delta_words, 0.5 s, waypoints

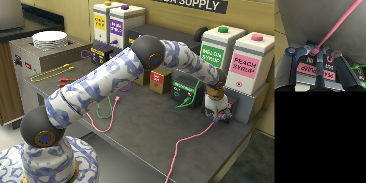R 368 595 881, 30 87 39, -74 -4 67, 9, tips 0 -27 145, 4 1 146, -5 1 147. Base. Camera 648, 2 49 87, 100 -4 0

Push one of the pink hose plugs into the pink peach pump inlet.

R right 12 away 18 tipaway 0 open 19t500525487i468483469m534482468 B500500500
